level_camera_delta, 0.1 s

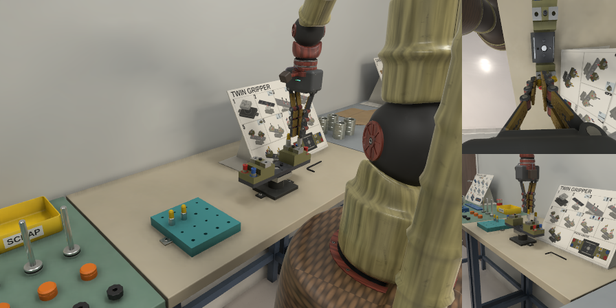R 204 326 981, 0 100 1, -68 -1 73, 10. Camera 504, 0 38 93, 100 -1 0

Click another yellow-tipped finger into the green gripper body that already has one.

R500500500500500500490
